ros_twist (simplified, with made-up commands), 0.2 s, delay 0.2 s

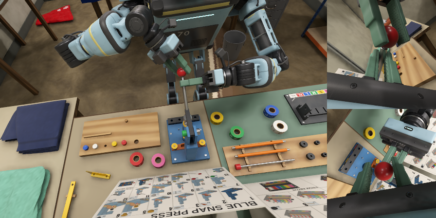R 450 -99 289, 33 55 -77, 45 62 64, 38. L 488 -102 269, 0 -100 0, -57 0 -82, 11. Base. Camera 874 -173 734, -54 -2 -84, 11 99 -9

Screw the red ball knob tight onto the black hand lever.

right_twist: {linear: {x: 0.041, y: -0.089, z: 0.062}, angular: {x: 0.00, y: 0.00, z: 0.00}}
right_gripper: {position: 0.038}
left_twist: {linear: {x: 0.000, y: 0.000, z: 0.000}, angular: {x: 0.00, y: 0.00, z: 0.00}}
left_gripper: {position: 0.006}
cmd_vel: {linear: {x: 0.000, y: 0.000}, angular: {z: 0.00}}
